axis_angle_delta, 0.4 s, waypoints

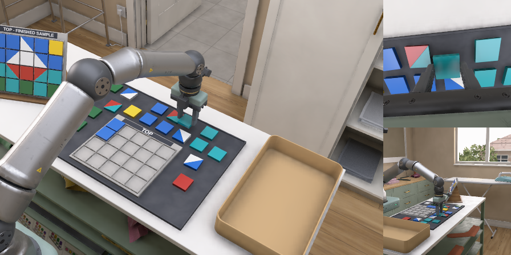R 709 -88 910, 1 0 -100, -2 -100 0, 45. Base. Camera -135 -557 1818, 63 33 -70, 53 -85 7

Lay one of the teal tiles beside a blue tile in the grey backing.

position: -11.8 9.4 1.2; rotation: -0.11 0.96 0.24 0.2; gripper: 3.9
base: 0.0 0.0 0.0
